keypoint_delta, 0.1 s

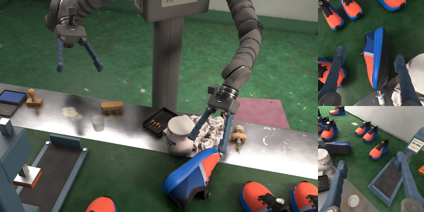R -239 626 893, 37 38 -85, -81 -32 -49, 124. L 178 800 729, -39 64 -66, -59 37 72, 124. Camera 956, 2 66 75, 100 -3 0

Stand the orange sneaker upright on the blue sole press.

R500500500 L498518498
